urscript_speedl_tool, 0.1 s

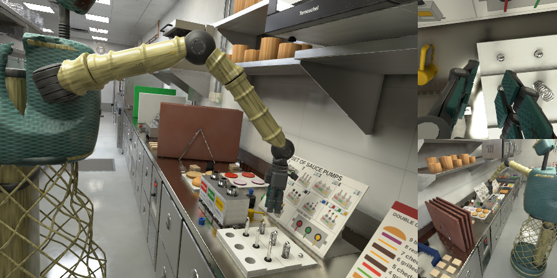R 300 431 997, -1 100 0, -3 0 -100, 34. Base. Camera 544, 2 19 98, 99 -11 0

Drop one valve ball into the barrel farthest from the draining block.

speedl(in_tool([0.037, 0.058, 0.178, 0.02, 0.00, -0.77]), a=5)
rq_move(184)
set_base([0.000, 0.000, 0.00])
